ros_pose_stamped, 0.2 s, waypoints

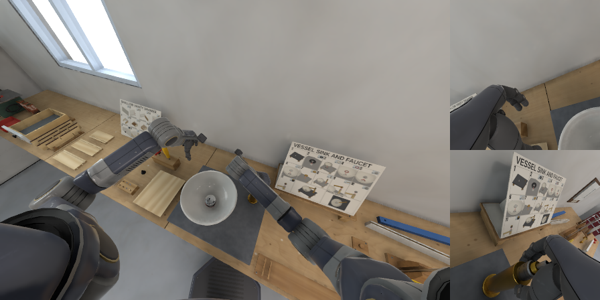R 465 -101 1020, 0 0 -100, 29 -96 0, 30, tips 12 23 124, 22 70 126, 6 67 125, -10 43 56, -22 42 51. L 520 212 1174, 0 0 -100, -100 0 0, 69, tips 15 -5 125, 24 -88 126, 6 -88 125, -10 -40 66, -21 -39 60. Base. Camera 109 11 1679, 65 8 -76, 13 -99 0
right_pose: {position: {x: 0.4649, y: -0.1012, z: 1.0201}, orientation: {x: 0.990, y: 0.144, z: 0.002, w: 0.001}}
right_gripper: {position: 0.0300}
right_thumb: {thumb_x: 0.0119, thumb_y: 0.0233, thumb_z: 0.1240}
right_index: {index_x: 0.0222, index_y: 0.0695, index_z: 0.1256}
right_middle: {middle_x: 0.0063, middle_y: 0.0672, middle_z: 0.1253}
right_ring: {ring_x: -0.0104, ring_y: 0.0432, ring_z: 0.0561}
right_little: {little_x: -0.0219, little_y: 0.0418, little_z: 0.0506}
left_pose: {position: {x: 0.5197, y: 0.2119, z: 1.1739}, orientation: {x: 0.709, y: -0.706, z: -0.001, w: 0.001}}
left_gripper: {position: 0.0686}
left_thumb: {thumb_x: 0.0153, thumb_y: -0.0047, thumb_z: 0.1246}
left_index: {index_x: 0.0242, index_y: -0.0883, index_z: 0.1255}
left_middle: {middle_x: 0.0064, middle_y: -0.0883, middle_z: 0.1251}
left_ring: {ring_x: -0.0096, ring_y: -0.0405, ring_z: 0.0661}
left_little: {little_x: -0.0214, little_y: -0.0387, little_z: 0.0599}
base: {forward: 0.0000, left: 0.0000, turn_left: 0.000}

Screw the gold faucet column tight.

right_pose: {position: {x: 0.4671, y: -0.0992, z: 1.0203}, orientation: {x: 0.996, y: 0.094, z: 0.002, w: 0.001}}
right_gripper: {position: 0.0141}
right_thumb: {thumb_x: 0.0220, thumb_y: 0.0703, thumb_z: 0.1010}
right_index: {index_x: 0.0199, index_y: 0.0411, index_z: 0.1147}
right_middle: {middle_x: 0.0054, middle_y: 0.0445, middle_z: 0.1146}
right_ring: {ring_x: -0.0107, ring_y: 0.0427, ring_z: 0.0557}
right_little: {little_x: -0.0215, little_y: 0.0418, little_z: 0.0505}
left_pose: {position: {x: 0.5202, y: 0.2114, z: 1.1738}, orientation: {x: 0.709, y: -0.705, z: 0.000, w: 0.002}}
left_gripper: {position: 0.0699}
left_thumb: {thumb_x: 0.0152, thumb_y: -0.0043, thumb_z: 0.1247}
left_index: {index_x: 0.0241, index_y: -0.0885, index_z: 0.1255}
left_middle: {middle_x: 0.0064, middle_y: -0.0889, middle_z: 0.1253}
left_ring: {ring_x: -0.0096, ring_y: -0.0405, ring_z: 0.0662}
left_little: {little_x: -0.0212, little_y: -0.0387, little_z: 0.0599}
